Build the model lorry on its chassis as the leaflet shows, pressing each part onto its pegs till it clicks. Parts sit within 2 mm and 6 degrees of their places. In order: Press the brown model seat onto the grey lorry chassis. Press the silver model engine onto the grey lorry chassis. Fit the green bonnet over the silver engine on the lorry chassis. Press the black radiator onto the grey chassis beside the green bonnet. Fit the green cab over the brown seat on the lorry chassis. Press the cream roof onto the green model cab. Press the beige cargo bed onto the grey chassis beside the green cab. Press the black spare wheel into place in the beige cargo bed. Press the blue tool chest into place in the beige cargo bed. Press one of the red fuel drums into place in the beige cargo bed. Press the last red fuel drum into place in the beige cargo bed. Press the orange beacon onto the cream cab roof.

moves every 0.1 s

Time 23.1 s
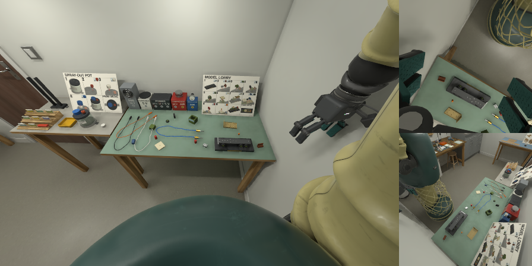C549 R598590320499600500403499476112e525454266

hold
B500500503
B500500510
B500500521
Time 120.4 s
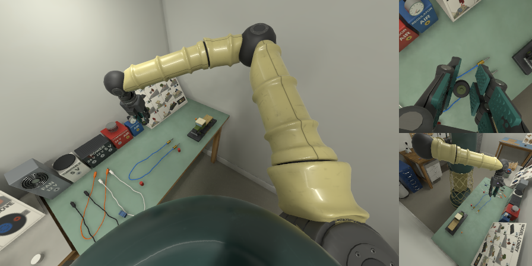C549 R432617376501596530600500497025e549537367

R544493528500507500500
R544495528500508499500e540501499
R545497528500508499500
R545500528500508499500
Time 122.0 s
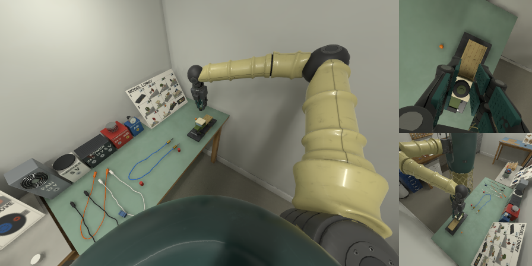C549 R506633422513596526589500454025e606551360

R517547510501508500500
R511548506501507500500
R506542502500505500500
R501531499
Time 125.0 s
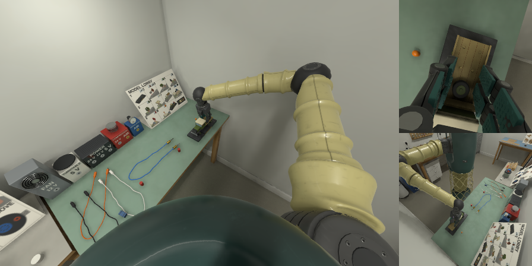C549 R513664426517596524583500444037e604564364

R497465497501497500518e507486495
R491455490501492499500
R484457481502488499500
R478463473502487499500
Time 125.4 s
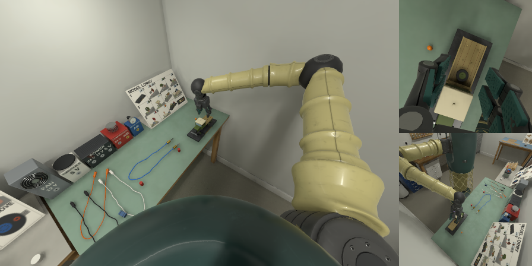C549 R509647421514595529588501453055e607555361

R474470466502487498500
R471477462502487498500
R469482460502487499500
R469486459502487499500e490490502
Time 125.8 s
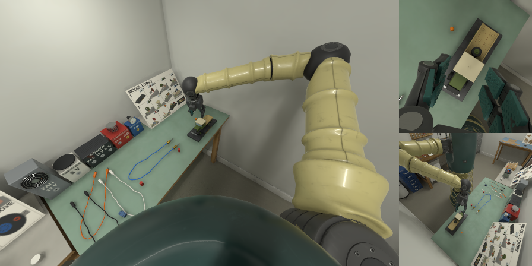C549 R499637407511593534595500470055e604547360

R470488458502487500500e486493503
R469491457502487500500e483491504
R469492458502487500500e480490504
R467494457502487500500e477491505
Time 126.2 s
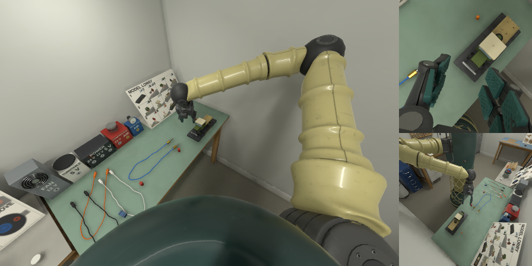C549 R484631386503592540600500492055e597543362

R468495457502487500500e474493506
R469496457502487500500e472493506
R469497457502487500500e471494506
R469498457502487500500
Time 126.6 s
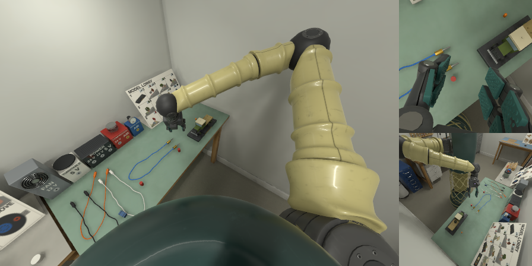C549 R472630370496590543600500509055e584540365

R469498456502487501500
R469499456502487501500
R469500457502487501500
R469501456502487501500
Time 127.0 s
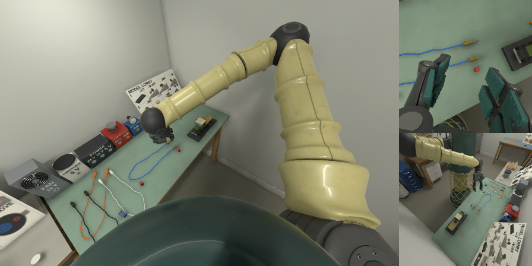C549 R456629348486588545595500531055e568537366

R469501456502487501500e459501503
R469502457502487502500
R470504456502487502500
R470505456502487502500
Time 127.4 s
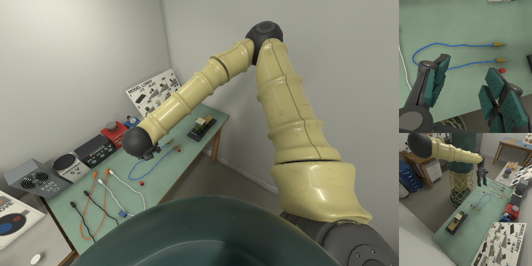C549 R444630331477587545588500547055e549537367

R469506455502486501500
R470508457501487501500
R471510457501487502500
R471513457501486503500
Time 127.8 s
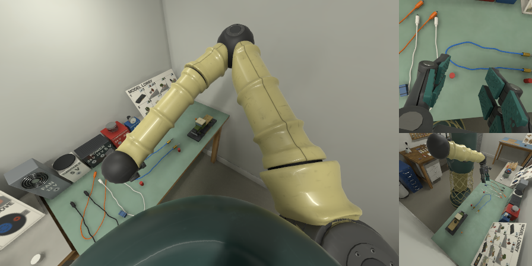C549 R431633312467585541578499563055e527538364

R471515458502486503500
R472519459502487502500
R473524460501487502500
R476530464501486503500
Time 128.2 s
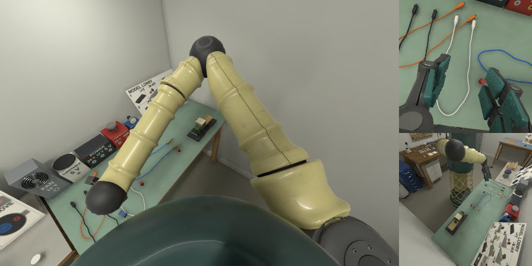C549 R417642291455582535561499579055e506545360

R479535468501486503500
R484541475501487503500
R488544481501487503500
R494540489501490502500
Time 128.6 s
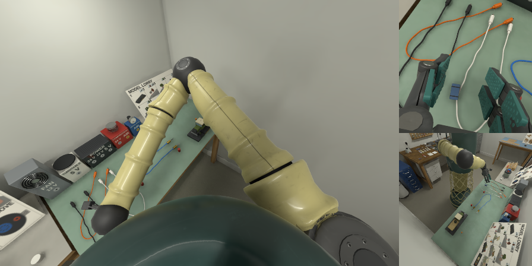C549 R410660279446580527544500590055e493559357

R499532496500494501500
R501518500500497501500
hold
hold
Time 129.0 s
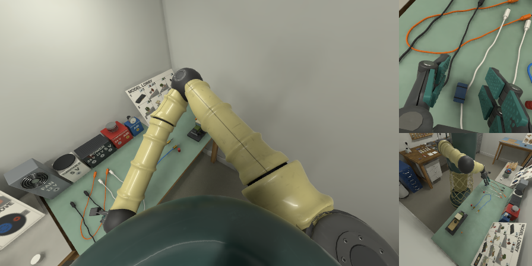C549 R409668278443579524539500592055e492565357

hold
R501506501499500500479
R503512502
R502513502500500500500
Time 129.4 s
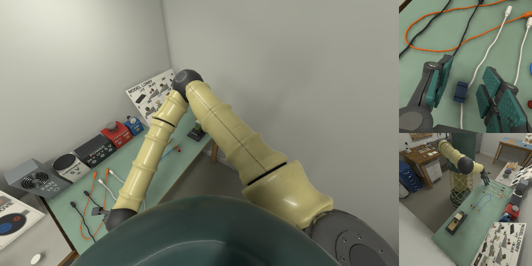C549 R409670278443579523539500592047e492568357

R501512501
R500510500
R500506500
R500503500
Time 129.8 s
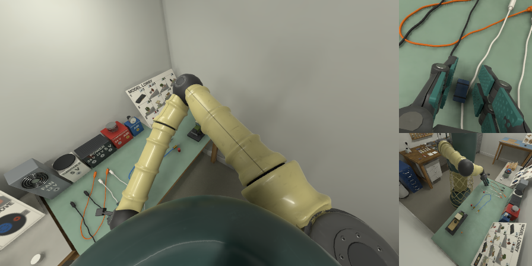C549 R410675279443579524539500592034e492571357

hold
hold
R500500500500500500476
hold
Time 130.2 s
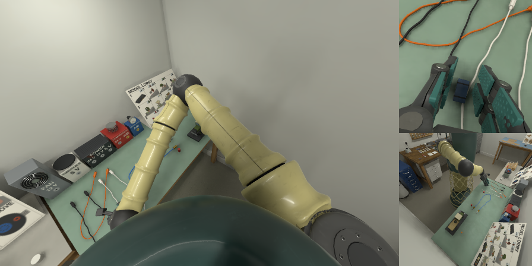C549 R410675279443579524539500592034e492571357

R500500499
hold
hold
hold
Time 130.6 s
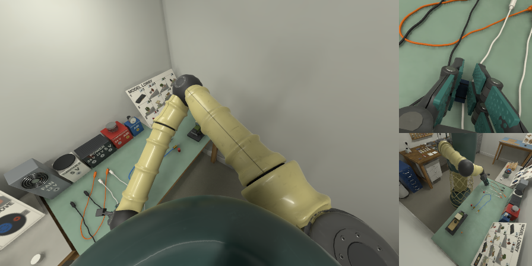C549 R410675278443579524539500592017e492571357

R501484501500500500492e502485499
R502467503e508471501
R506458510500501500500e518462505
R512457518e529461508
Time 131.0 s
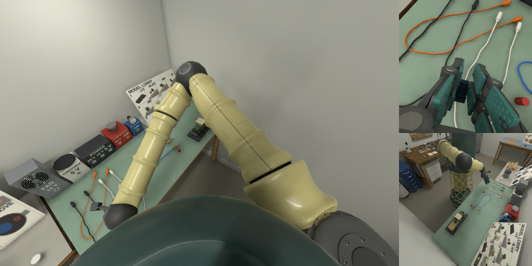C549 R412661282443579524539500592017e496561358

R518461526500502500500
R522468532
R524474536500501500500
R526479539500501499500
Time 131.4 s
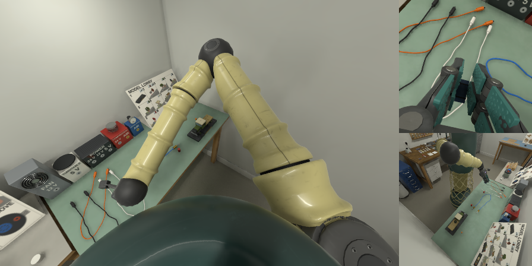C549 R422648296444579525541500591017e516546364

R527483541500502499500
R527486541500502500500
R528489541500502500500
R529491543500502500500
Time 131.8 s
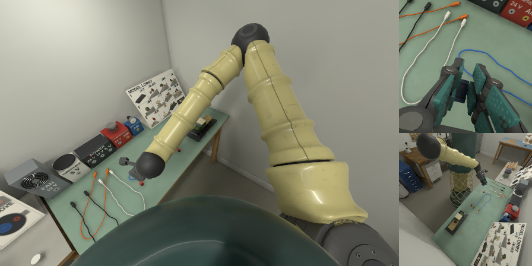C549 R432642312445579527543500590017e542538367

R529493543500502500500
R529494542500502499500
R529495541
R528496542500501500500
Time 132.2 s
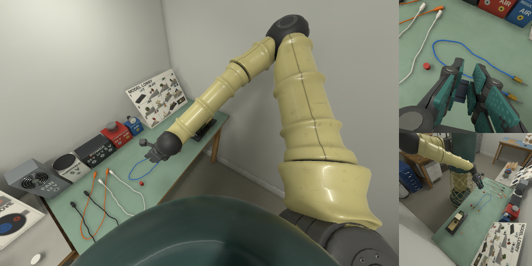C549 R447639333445579528545500589017e567533365

R529497543500502500500
R529498543
R528499541500502499500
R528499542e534489485
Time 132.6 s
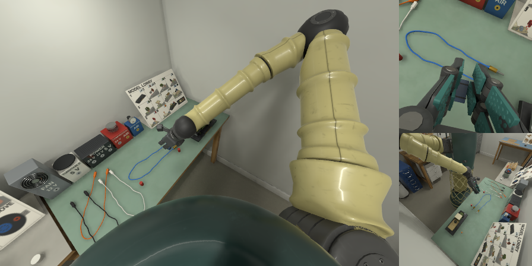C549 R460639352446579529548500588017e587530360

R529500543500502500500e532490485
R529500542500502500500e529490485
R529500542501502499500
R528501542501502499500
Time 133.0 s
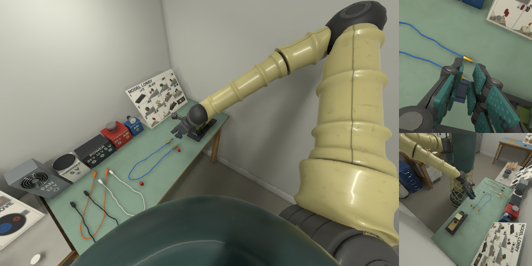C549 R471639368447579530549500587017e601525353

R528501542
R529502542500502500500
R529502542
R529503543500502499500
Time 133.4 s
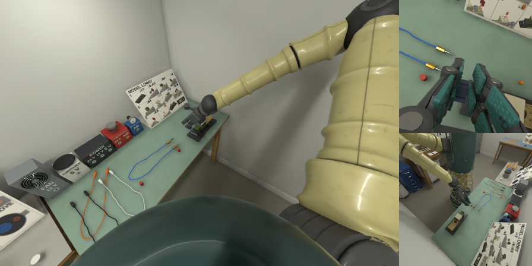C549 R485640389447579531551500586017e607521348

R528504542500502499500
R528505542
R528506542500502499500
R529507542
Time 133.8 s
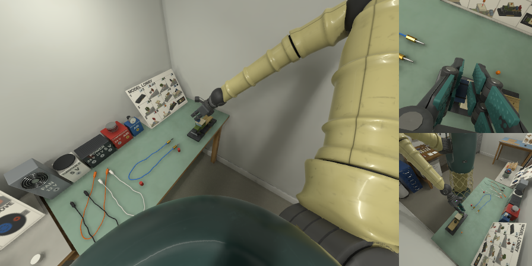C549 R498642408448579532553501585017e599511345

R528509541501502499500
R527511541501502499500e461491506
R526518539500502499500e472505512
R524524535500502500500e484517516
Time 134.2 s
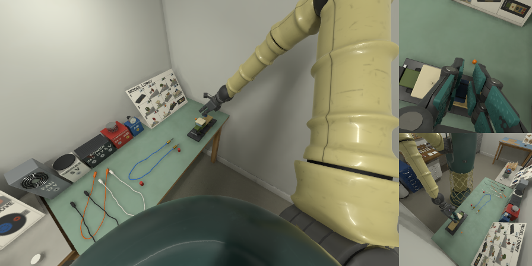C549 R509647424449579533555500584017e580504348

R515526523
R506525510
R502516502
R501505500500501500500
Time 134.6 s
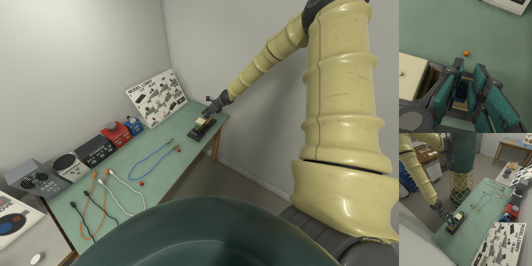C549 R513657430449579534556500583017e581513353

hold
R498499498
hold
R499503499
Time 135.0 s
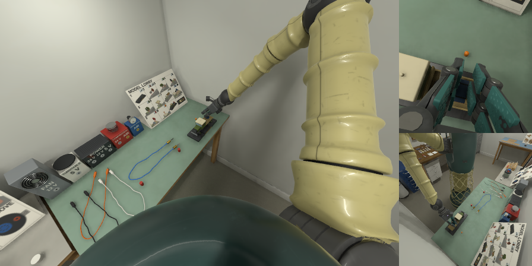C549 R513657430449579534556500583017e582514353

R499505500
R500504500
hold
hold
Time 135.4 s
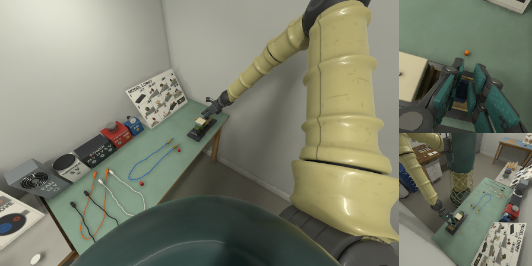C549 R513659430449579534556500583017e583515354

hold
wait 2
R500501499
R500502499
R500503500
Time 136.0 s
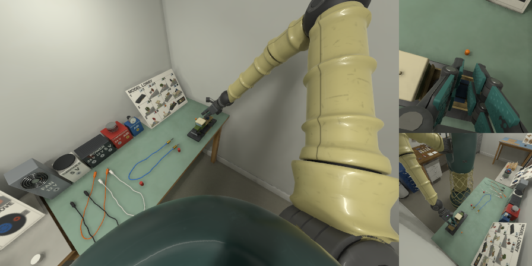C549 R513659430449579534556500583017e584516354

R499503500
R498504499
R498504500
R499503500
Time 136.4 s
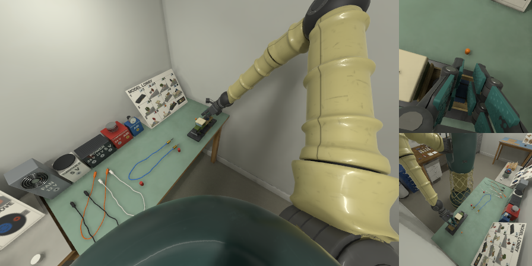C549 R513661430449579535556500583017e585518355

hold
hold
R499501500500500500514
R499500500500500500511
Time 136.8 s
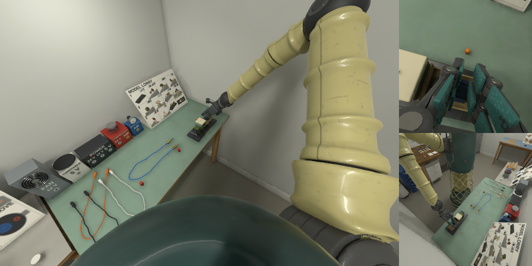C549 R513661430449579535556500583017e585518355

hold
hold
hold
hold
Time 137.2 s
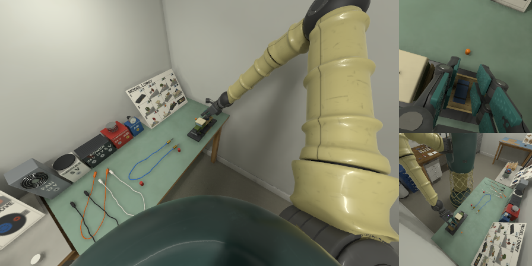C549 R513661430449579534556500583028e585518355

R501500500
hold
hold
hold
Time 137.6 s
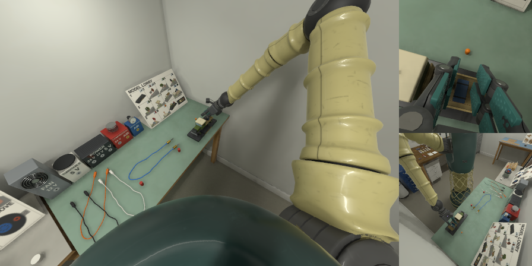C549 R513661430449579534556500583028e585518355

R498483497
R494466493500501500527
R484461481
R476468470500502499500
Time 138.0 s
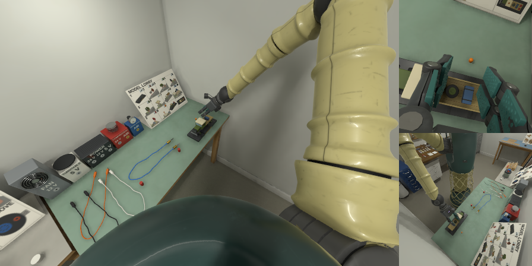C549 R509648424450579535557500582055e583508350

R471478465
R471486463499501500500e550520496
R469489461500501501500e544528500
R466490458500502501500e531527503
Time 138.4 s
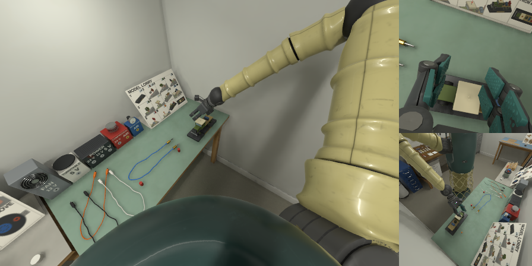C549 R495641407451579537560500580055e601514346

R465491458e517524506
R466493458500502500500e507521509
R467497457e497517511
R467497458500501501500e489513512
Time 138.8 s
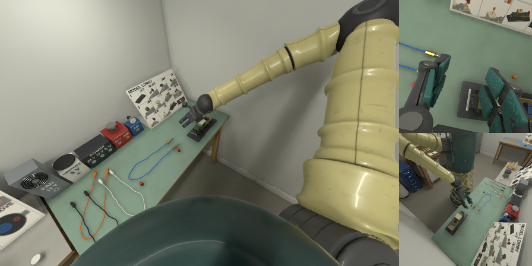C549 R481639389453579538562499578055e605523350

R465497458500502501500e482511513
R465499457e475509514
R466500457500501500500
R465500457500501501500
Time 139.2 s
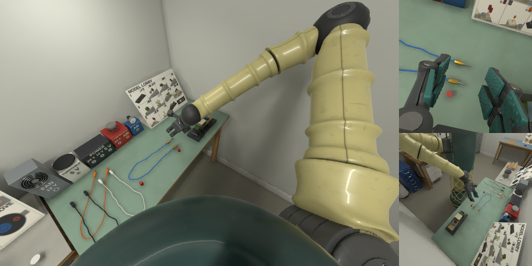C549 R466638370453579540564499577055e594526356

R466501457500502501500
R466502457500502500500
R466504458500501500500
R466505457500501500500
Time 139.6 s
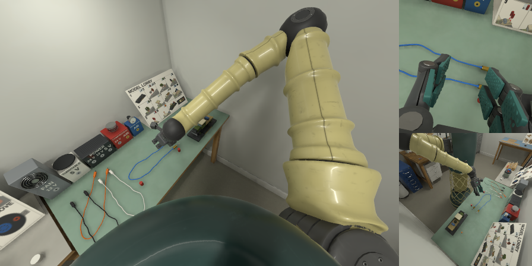C549 R451639351454579541566500575055e575529363

R467507457500502500500
R467508458
R467512459500502500500
R468515459
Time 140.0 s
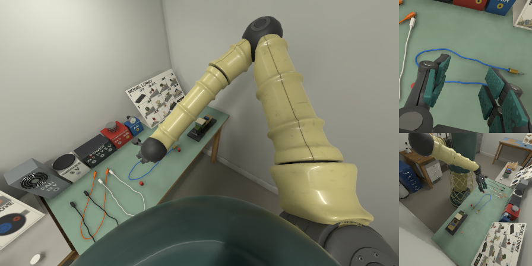C549 R436644333456579542569499573055e549534366

R468520460500501501500
R471525463500502501500
R475532468
R480539474500502500500
